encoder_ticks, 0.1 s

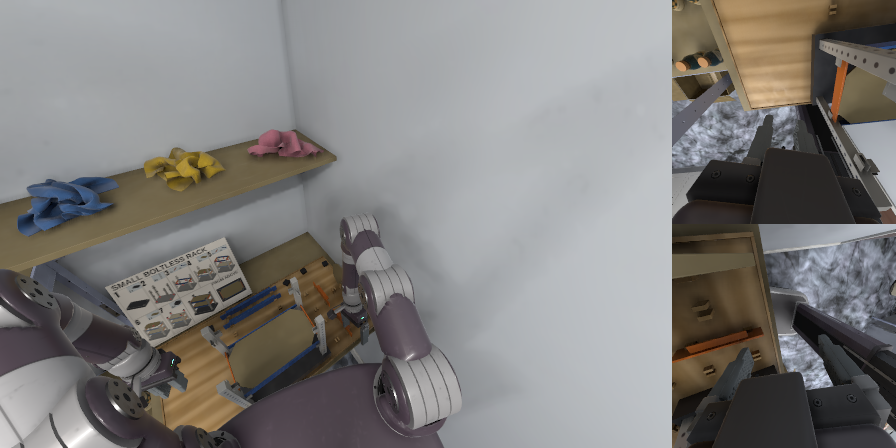R joints 4 75 -1 110 2 17 65, 317 -201 99, -36 3 -93, -88 -34 33, 94. L joints 32 22 30 116 -5 22 -28, 280 336 271, -16 -6 -98, 0 -100 6, 31. Torso joints 987. Base. Camera 26 -23 988, 68 -23 -69, -32 -95 0
2089,2903,2037,3295,2071,2242,2783,94,2416,2296,2385,3370,1990,2300,1732,31,987,0,0,2048

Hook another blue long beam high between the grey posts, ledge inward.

2090,2898,2040,3303,2072,2232,2781,94,2420,2289,2388,3379,1990,2293,1729,31,987,24,10,2022
